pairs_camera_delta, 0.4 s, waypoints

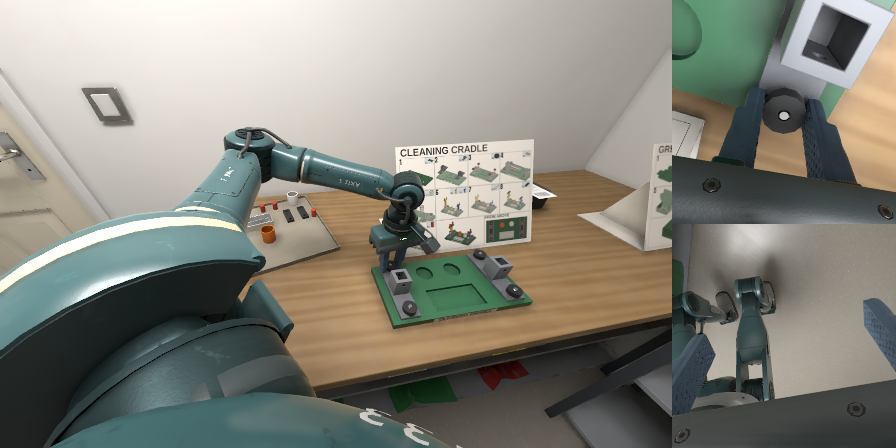R 435 191 -23, 0 80 60, 65 46 -60, 110. L 135 102 558, 0 80 60, -95 18 -24, 28. Base. Head 49 37. Camera 460, 0 -80 -60

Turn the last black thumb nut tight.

R: position x=+0 y=+0 z=+1 | L: position x=+0 y=+0 z=+0 rotation rx=+0.0 ry=+44.1 rz=+33.4 grip=-5 | base forward=+0 left=+0 turn_left=-0.1
